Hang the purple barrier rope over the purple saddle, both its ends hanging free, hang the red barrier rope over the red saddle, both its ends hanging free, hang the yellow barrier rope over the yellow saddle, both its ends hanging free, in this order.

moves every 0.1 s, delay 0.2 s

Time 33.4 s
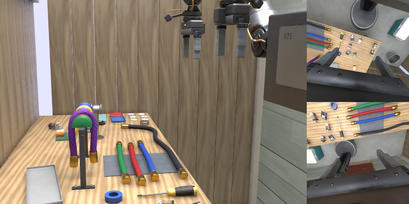C511 R535520561500600500477500597110e584431601 L553514479500600500523500403110e564437417

hold
B500500498
B501500492
B502500484
B503500476
R500500501 B503500468
B504500460
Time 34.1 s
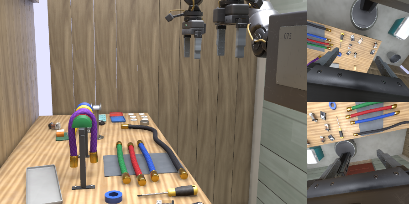C511 R537520563500600500480500598110e588431602 L553514481500600500520500402110e561437419

R501500501 B505500453
B505500446
B506500439
R501500501 L501500501 B507500434
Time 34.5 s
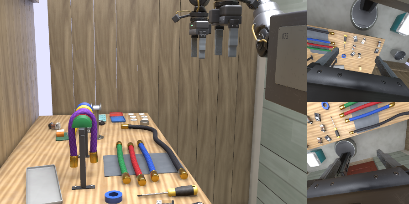C511 R545520574500600500492500600110e602431607 L551514490500600500508500400110e551437429

B507499429
B508499423
B508499419
B509499418
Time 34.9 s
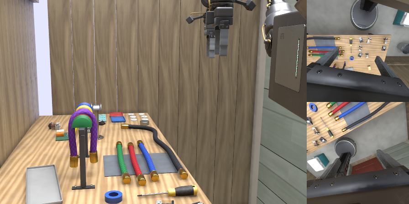C511 R562520588500600500511500599110e624431610 L551514506500600500489500401110e539437446

B509499415
B509499411
B509499411
B509499411
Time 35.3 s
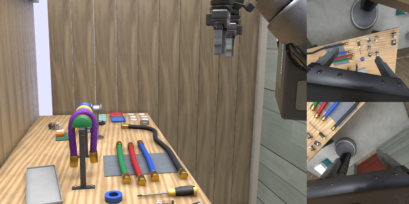C511 R585520602500600500534500594110e651431608 L555514524500600500466500406110e529437469

B509499412
B509499413
B509499416
B508499419
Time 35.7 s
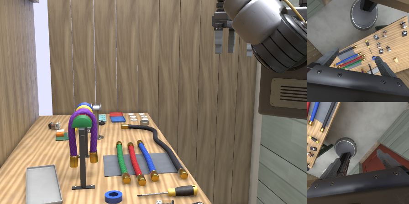C511 R613520610500600500557500582110e678431599 L564514542500600500443500418110e525437495

B508499421
B507499426
B507499431
B506499438
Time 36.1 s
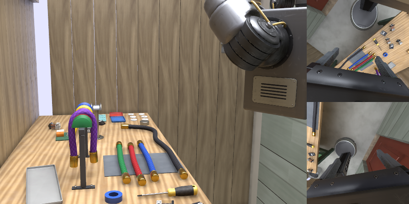C511 R641520610500600500576500565110e699431585 L577514557500600500424500435110e527437519

B506499443
B505499449
B504499456
B504499464
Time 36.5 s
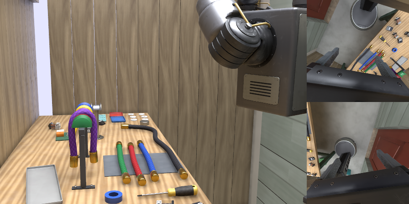C511 R658520607500600500585500553110e713431572 L586514564500600500415500447110e531437535

R499499499 B503499472
R498500500 L499500500 B502500480
L498500500 B501500488
R498500500 B501500495
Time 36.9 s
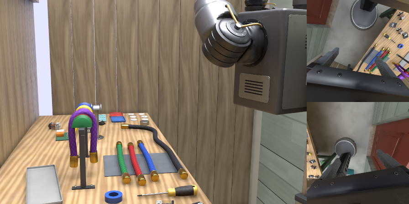C511 R668520603500600500590500544110e719431565 L593514568500600500410500456110e535437543

B506500499
B514500500
L499500501 B525500501
B534500503
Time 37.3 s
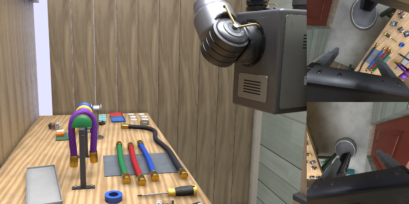C511 R669520603500600500590500543110e718431566 L594514569500600500410500457110e534437547

B542500504
B549500503
B557500502
B563500502
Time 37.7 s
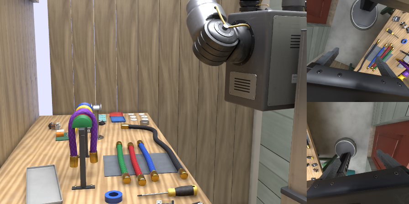C511 R663520617500600500590500543110e711431581 L587514583500600500410500457110e527437561

B567500502
B572500501
R499500502 B574500501
B574500501
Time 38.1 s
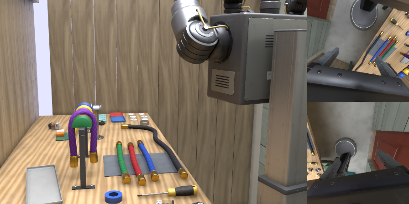C511 R652520640500600500590500543110e699431606 L576514606500600500410500457110e515437586

B574500501
B573500501
B568500501
B565501501
